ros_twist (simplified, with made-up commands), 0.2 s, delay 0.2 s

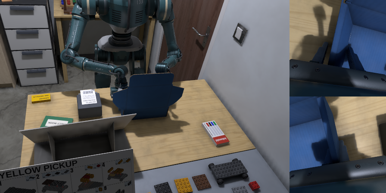R 478 -72 18, 34 0 -94, 1 -100 1, 9. L 476 158 26, 37 2 -93, 3 -100 -1, 50. Base. Camera 1380 -253 926, -71 24 -66, 22 97 12

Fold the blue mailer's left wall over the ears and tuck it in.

right_twist: {linear: {x: 0.000, y: 0.000, z: 0.000}, angular: {x: 0.00, y: 0.00, z: 0.00}}
right_gripper: {position: 0.000}
left_twist: {linear: {x: -0.001, y: 0.023, z: -0.002}, angular: {x: 0.00, y: -0.02, z: -0.01}}
left_gripper: {position: 0.008}
cmd_vel: {linear: {x: 0.000, y: 0.000}, angular: {z: 0.00}}
